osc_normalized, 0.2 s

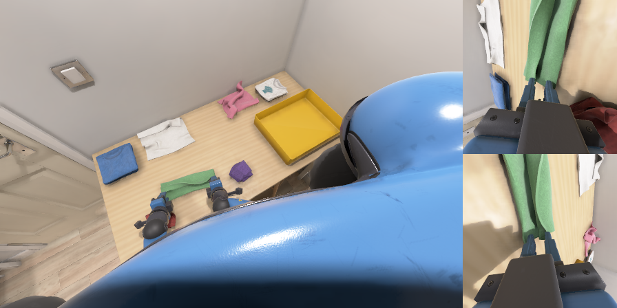R 357 -67 36, 70 -8 -71, 71 -9 70, 22. L 386 172 36, 69 -8 -72, -71 9 -70, 22. Base. Camera 86 -27 851, 40 -19 -89, -43 -90 0

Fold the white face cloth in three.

[-0.025, 0.001, 0.022, 0.015, 0.116, 0.000, 0.54, -0.018, 0.004, 0.023, 0.008, 0.121, 0.000, 0.54, 0.000, 0.000, 0.000]
